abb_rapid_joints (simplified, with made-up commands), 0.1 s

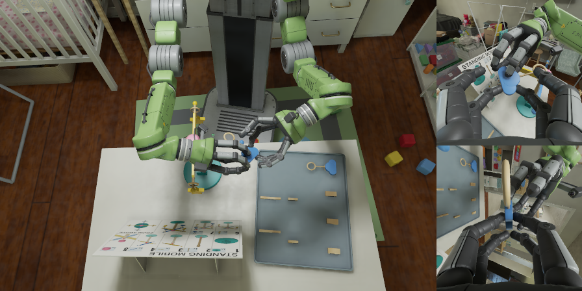R joints -10 40 28 40 108 -112 -47, 628 139 373, -10 94 -31, -22 28 93, 8, tips 19 -12 147, 18 12 147, -18 9 145, -18 -7 145. L joints 22 -6 51 84 100 -107 79, 593 160 375, 60 -74 -31, -76 -65 6, 82, tips 19 49 147, 18 -49 147, -18 -18 145, -18 19 146. Torso joints 787. Base. Camera 940 186 1201, -38 -14 -91, -20 98 -7
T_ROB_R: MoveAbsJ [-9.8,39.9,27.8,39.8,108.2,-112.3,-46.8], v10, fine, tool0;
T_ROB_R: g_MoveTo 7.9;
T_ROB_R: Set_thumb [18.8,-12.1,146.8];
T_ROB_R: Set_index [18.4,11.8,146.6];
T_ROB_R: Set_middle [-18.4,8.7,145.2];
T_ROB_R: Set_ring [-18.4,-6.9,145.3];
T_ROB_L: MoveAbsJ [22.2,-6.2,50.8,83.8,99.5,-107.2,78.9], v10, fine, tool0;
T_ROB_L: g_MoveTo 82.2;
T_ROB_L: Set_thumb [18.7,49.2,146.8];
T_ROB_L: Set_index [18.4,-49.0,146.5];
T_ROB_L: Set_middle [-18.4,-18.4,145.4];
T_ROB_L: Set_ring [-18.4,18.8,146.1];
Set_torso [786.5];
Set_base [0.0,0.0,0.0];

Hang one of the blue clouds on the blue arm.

T_ROB_R: g_MoveTo 0.0;
T_ROB_R: Set_thumb [18.8,8.4,136.6];
T_ROB_R: Set_index [18.4,-17.1,131.0];
T_ROB_R: Set_middle [-18.4,-13.7,132.5];
T_ROB_R: Set_ring [-18.4,16.5,131.8];
T_ROB_L: g_MoveTo 82.6;
T_ROB_L: Set_thumb [18.7,49.4,146.8];
T_ROB_L: Set_index [18.4,-49.6,147.2];
T_ROB_L: Set_middle [-18.4,-6.8,140.8];
T_ROB_L: Set_ring [-18.4,5.8,141.7];
Set_base [-0.1,0.1,0.0];
